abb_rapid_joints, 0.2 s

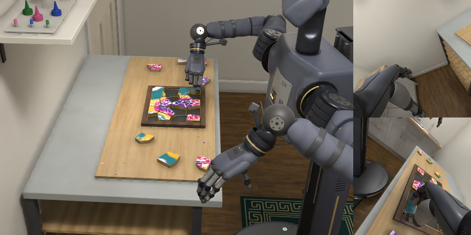R joints 107 119 -112 115 116 -77 -78, 277 -448 885, 0 0 -100, 33 94 0, 21, tips 15 22 124, 15 72 125, 6 43 73, -10 41 64, -22 40 58. L joints 110 94 -82 128 85 -82 34, 421 384 1079, 0 0 -100, -100 0 0, 96, tips 15 12 123, 21 -106 124, 4 -106 125, -13 -107 122, -28 -104 102. Torso joints 648. Base. Camera 726 1244 1867, -17 -82 -54, -98 20 1
T_ROB_R: MoveAbsJ [107.3,118.8,-112.2,115.2,115.7,-77.0,-77.8], vmax, fine, tool0;
T_ROB_R: g_MoveTo 20.8;
T_ROB_R: Set_thumb [15.0,21.8,124.3];
T_ROB_R: Set_index [15.1,71.8,125.2];
T_ROB_R: Set_middle [5.9,43.4,73.3];
T_ROB_R: Set_ring [-10.4,40.7,64.1];
T_ROB_R: Set_little [-22.1,39.6,57.5];
T_ROB_L: MoveAbsJ [109.9,94.0,-81.5,127.8,85.3,-82.1,34.2], vmax, fine, tool0;
T_ROB_L: g_MoveTo 96.0;
T_ROB_L: Set_thumb [15.0,12.0,123.1];
T_ROB_L: Set_index [21.1,-105.7,124.2];
T_ROB_L: Set_middle [4.0,-106.2,125.3];
T_ROB_L: Set_ring [-12.5,-106.9,121.5];
T_ROB_L: Set_little [-28.1,-104.4,102.2];
Set_torso [647.9];
Set_base [0.0,0.0,0.0];

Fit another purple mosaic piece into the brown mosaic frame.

T_ROB_R: MoveAbsJ [107.4,119.1,-111.8,114.4,116.0,-78.0,-78.6], vmax, fine, tool0;
T_ROB_R: g_MoveTo 21.1;
T_ROB_R: Set_thumb [14.9,21.1,125.0];
T_ROB_R: Set_index [15.4,71.0,125.1];
T_ROB_R: Set_middle [5.7,43.7,73.7];
T_ROB_R: Set_ring [-10.4,40.6,65.8];
T_ROB_R: Set_little [-21.8,39.7,58.3];
T_ROB_L: MoveAbsJ [110.0,93.9,-81.4,127.8,85.4,-82.2,34.2], vmax, fine, tool0;
Set_torso [646.7];
Set_base [0.2,0.1,0.0];
